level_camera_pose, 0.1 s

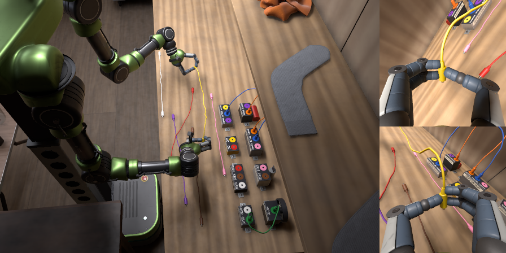R 64 1159 731, 56 41 72, 82 -35 -45, 3, tips 0 -9 123, 12 11 130, -12 12 131. L 34 1150 1171, 87 42 -24, -48 71 -51, 4, tips 0 10 125, 12 -11 130, -12 -11 130. Base. Camera 1284, 0 82 57, 100 0 0
R516790433556541572582465455003t500500500i500500500m500500500 L509788543587542476452571449004t500500500i500500500m500500500 B500500500

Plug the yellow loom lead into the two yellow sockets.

R522782432575518563566472430000t500518486i500480486m500479486 L515780532594525475465558426000t500480483i500520487m500521486
